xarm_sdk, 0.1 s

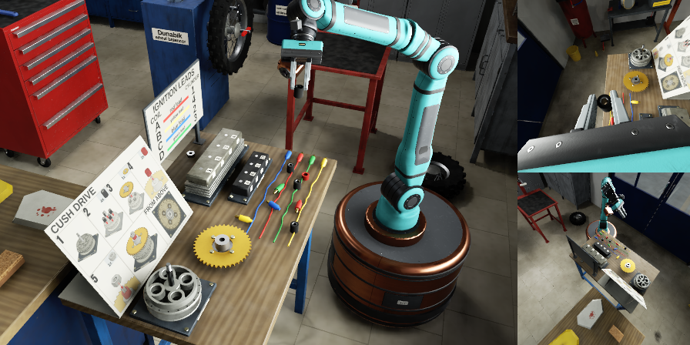R 661 -39 435, 55 53 -64, 69 -72 0, 25. Base. Camera 1489 802 1055, -50 -61 -62, -78 63 0
arm.set_servo_cartesian([660.5, -38.5, 434.5, -179.8, -49.8, 43.7])
arm.set_gripper_position(193)
base.move(0.0, 0.0, 0.0)

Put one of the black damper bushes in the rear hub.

arm.set_servo_cartesian([659.7, -41.0, 435.0, -179.8, -49.9, 43.7])
arm.set_gripper_position(4)
base.move(5.6, 5.6, -0.3)
